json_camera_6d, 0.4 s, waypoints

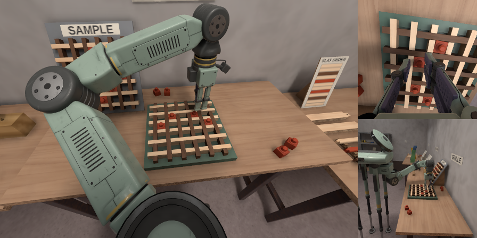R 75 -62 502, 1 69 73, 24 71 -67, 27. Base. Head -7 47. Camera 415, 0 -68 -73
{"arm": {"position": [0.075, -0.062, 0.502], "rotation": [0.971, -0.178, 0.159, 0.239, 0.706, -0.667], "gripper": 0.027}, "base": [0.000, 0.000, 0.000], "head": [-0.123, 0.819]}

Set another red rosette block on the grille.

{"arm": {"position": [-0.021, -0.151, 0.586], "rotation": [0.943, -0.248, 0.223, 0.334, 0.689, -0.644], "gripper": 0.027}, "base": [0.000, 0.000, 0.000], "head": [-0.125, 0.819]}
